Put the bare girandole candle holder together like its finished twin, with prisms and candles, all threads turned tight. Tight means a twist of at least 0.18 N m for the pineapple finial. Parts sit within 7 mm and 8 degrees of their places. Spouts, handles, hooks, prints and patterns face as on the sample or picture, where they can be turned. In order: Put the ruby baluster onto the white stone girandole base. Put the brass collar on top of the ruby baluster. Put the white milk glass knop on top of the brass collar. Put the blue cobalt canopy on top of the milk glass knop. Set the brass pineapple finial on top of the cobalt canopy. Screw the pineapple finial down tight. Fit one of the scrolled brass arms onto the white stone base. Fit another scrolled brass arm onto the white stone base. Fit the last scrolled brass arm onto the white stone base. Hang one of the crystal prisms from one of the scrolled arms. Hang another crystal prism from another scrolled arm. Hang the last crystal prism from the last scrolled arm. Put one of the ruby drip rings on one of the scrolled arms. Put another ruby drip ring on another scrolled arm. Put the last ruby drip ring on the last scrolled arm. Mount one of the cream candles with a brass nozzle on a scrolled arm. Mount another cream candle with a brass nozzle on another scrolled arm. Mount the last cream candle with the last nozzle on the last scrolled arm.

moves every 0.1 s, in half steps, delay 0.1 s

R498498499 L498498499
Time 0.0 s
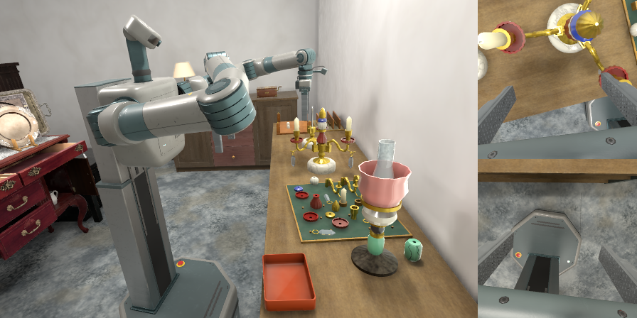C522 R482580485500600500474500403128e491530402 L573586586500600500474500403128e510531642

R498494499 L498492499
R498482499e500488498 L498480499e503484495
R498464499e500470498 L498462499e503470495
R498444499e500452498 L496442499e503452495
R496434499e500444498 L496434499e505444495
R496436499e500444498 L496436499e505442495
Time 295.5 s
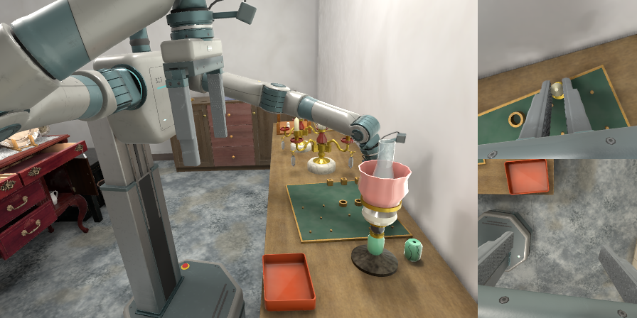C522 R484541368500600500474500403128e413510344 L619630455541591490474501403017e531549518

hold
L493524506
L493502506
L495476505e520478530
L493448506e526464531
L493428506e524456529
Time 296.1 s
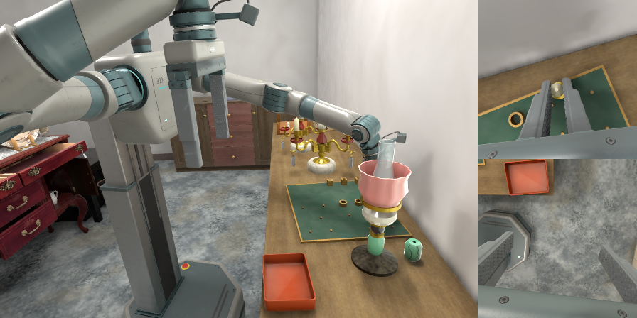C522 R486542367500600500474500403128e413511344 L619630455540591490474501403017e533549521

L491420506e520454524
L491442506
L495468505
hold
hold
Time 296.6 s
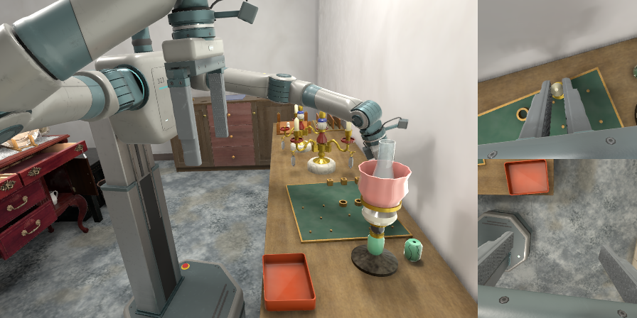C522 R485541368500600500474500403128e412510344 L618619456539591490474501403017e537541527

hold
hold
hold
hold
hold
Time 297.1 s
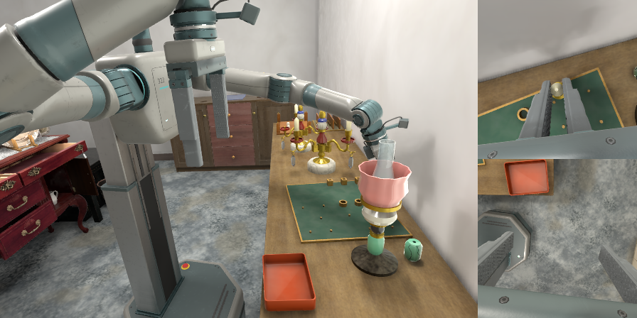C522 R485541367500600500474500403128e412510344 L619619456539591490474501403017e538541527

L495498503
hold
hold
hold
L497496503
L497496503
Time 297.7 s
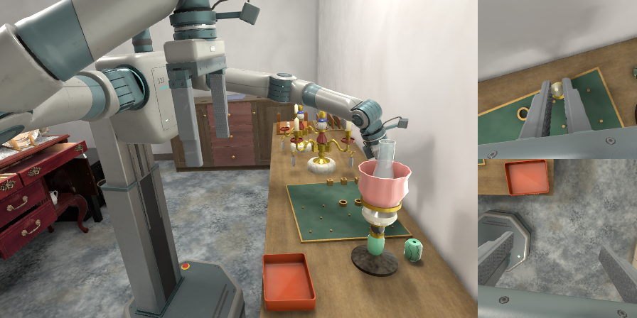C522 R485541368500600500474500403128e412510344 L618619456539591490474501403017e538541527

hold
L491490515
L484480537500502500500
L474466570
L461452602500504500500
L453444625500504500500
L447438637500506500500e529462676
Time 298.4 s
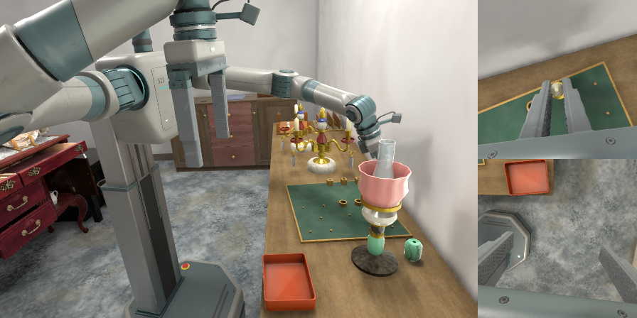C522 R485541367500600500474500403128e412510344 L616615463540591490474501404017e542538541

L446436641500506502500e519456666
L444434642500506502500e507456661
L444434640500506502500e496460658
L444434642e488460649
L444434642500506502500e477462650
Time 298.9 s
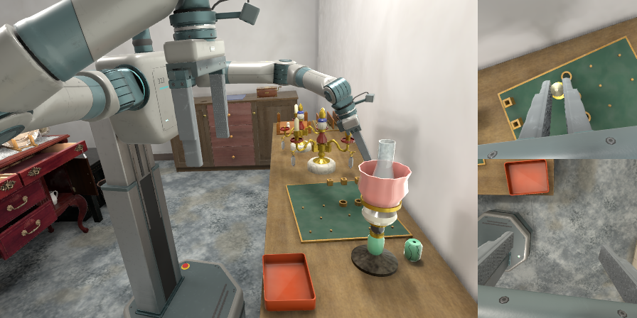C522 R485541367500600500474500403128e412510344 L606603489540591488470501405017e546530575

L445436643e470462644
L446434641502506500500e463462641
L446434641502506500500e452466640
L446434641e446468633
L446436641500506502500e437472635
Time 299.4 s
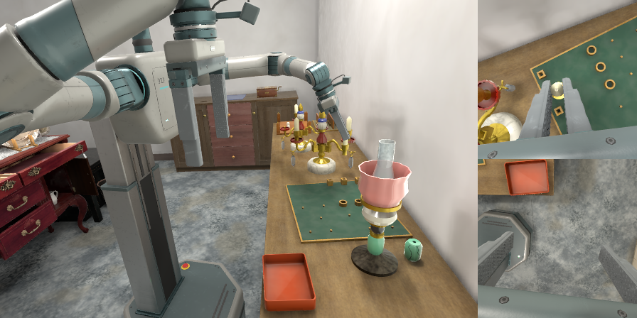C522 R485541368500600500474500403128e412511344 L596591515540591487466502406017e540523604

Re508504500 L446436641500506502500e429472631
L446436641e422472626
L446436641500506500500
L446434641
L446440641502506500500
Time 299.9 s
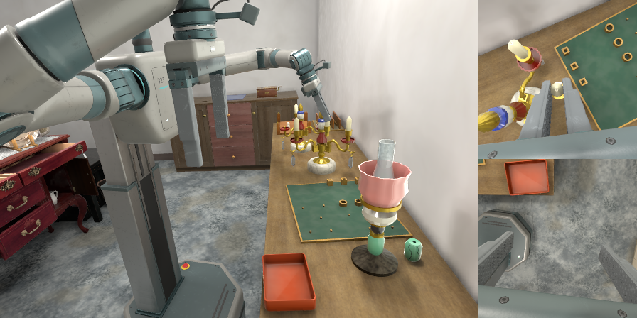C522 R485541368500600500474500403128e413511344 L586579541539591486463502407017e526517629

L445450643502506500500
L446468647502506500500
L444488648
L444508648500506500500
L444522648
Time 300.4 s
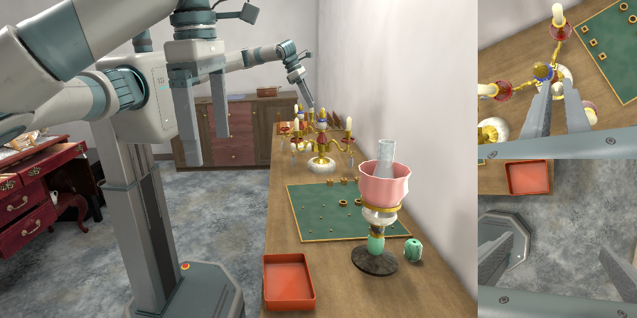C522 R485541368500600500474500403128e413511344 L576570569539591485459502409017e505517651

L444530648502506500500
L443532646502506500500
L441536646502506500500
L443534646
L443534644502504500500e364516540
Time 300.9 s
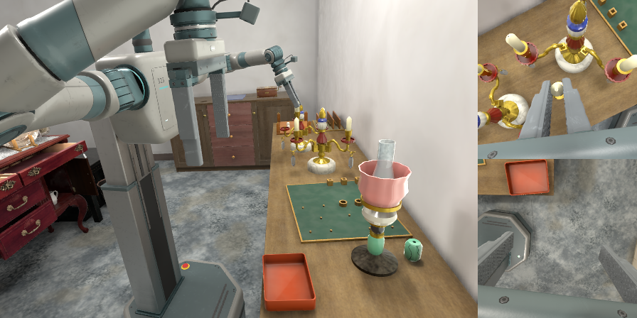C522 R485541368500600500474500403128e413511344 L565576597539591484456503410017e478522666

Re508504500 L446532639502504500500e372516532
L452530623502504500500
L462522598501504498500
L473516566
L483508539
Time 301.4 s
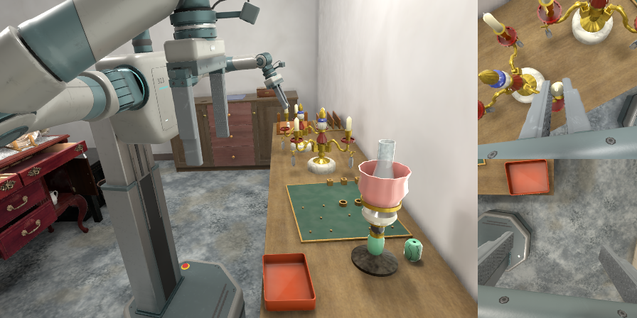C522 R485541368500600500474500403128e413512344 L556582622539590483453504412017e454524672

hold
hold
hold
hold
hold
hold
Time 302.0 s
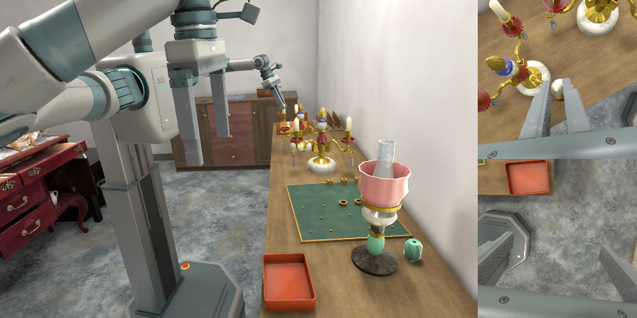C522 R485541368500600500474500403128e413512344 L554583627539590483453504412017e449524673

L499498496
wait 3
L498498499
hold
hold
L498516500
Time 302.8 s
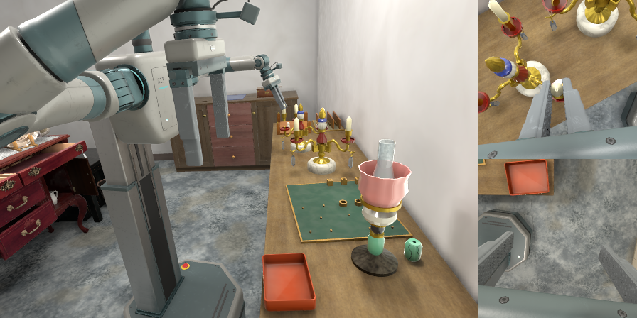C522 R485541368500600500474500403128e413512344 L554584626539590483453504412017e450524673

L498532500498500500500
L498542500
L499540502
L499534502500500500500
L499530502
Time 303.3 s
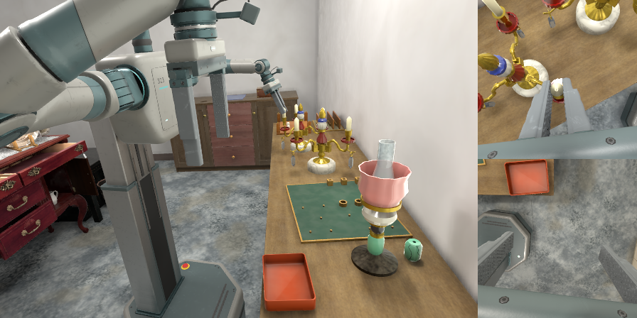C522 R485541368500600500474500403128e413512344 L554590626539590482453503412017e450524673

L498528500
L499526502
L498518500
hold
L498502500
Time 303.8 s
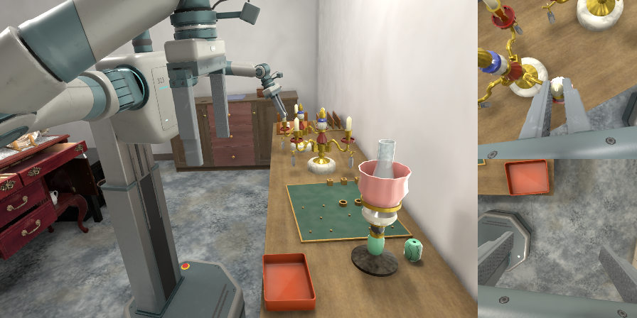C522 R485541368500600500474500403128e413512344 L554595627539590482453503412017e451524673

hold
hold
hold
L498500500500500500514
hold
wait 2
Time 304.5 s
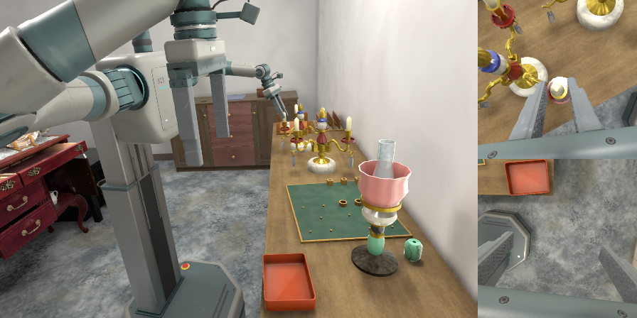C522 R485541368500600500474500403128e413512344 L554595627539590482453503412031e451524673

L496494501
L488476503e488504501
L479452507e478510501
L470424512
L463404509
L445400487
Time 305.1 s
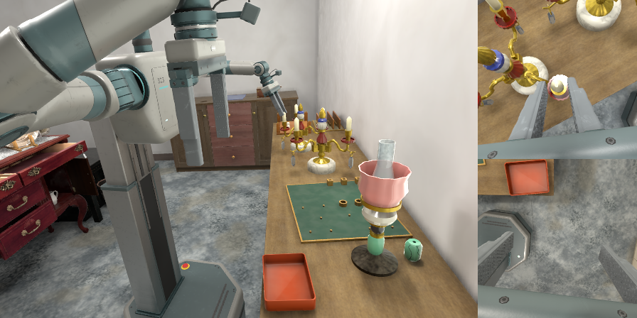C522 R485541368500600500474500403128e413512344 L553592627539590483453504412031e448525673

L426408461
L413422439
L407434432500500500539e465506498
L419448440
L437462452
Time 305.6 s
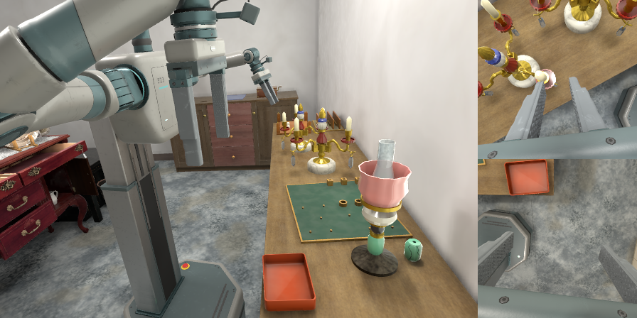C522 R485541368500600500474500403128e413511344 L540573621540590483453504412052e439525673

L460478471
hold
hold
hold
hold
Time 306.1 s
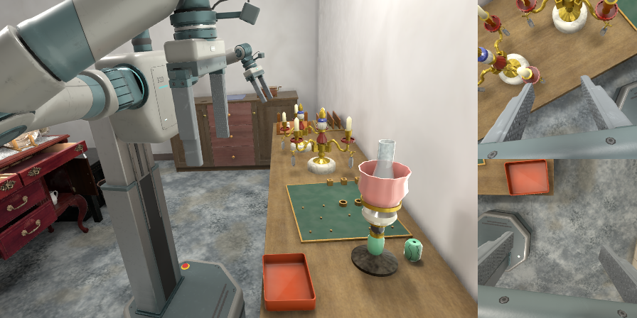C522 R485541368500600500474500403128e413511344 L532569615540590483453504412070e436526673

hold
hold
hold
hold
hold
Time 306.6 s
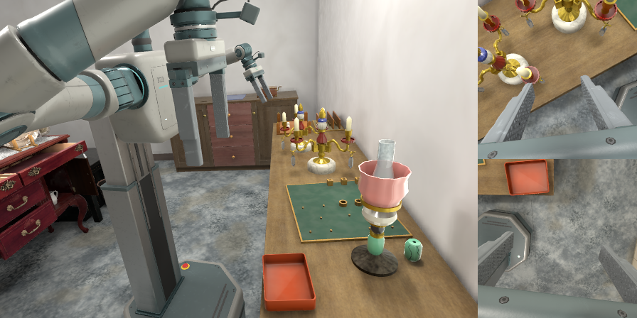C522 R485541368500600500474500403128e413511344 L532569615539590483453504412070e436526673

hold
hold
hold
hold
hold
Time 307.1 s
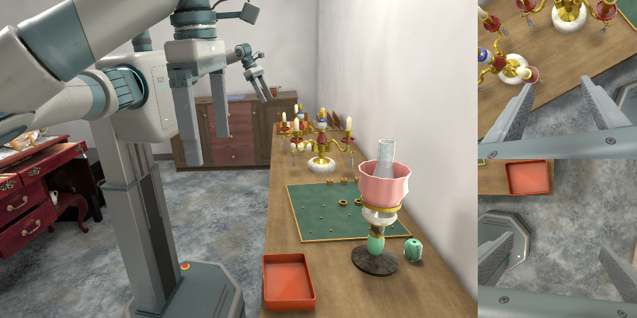C522 R485541368500600500474500403128e413511344 L532569615539590483453504412070e436526673

done
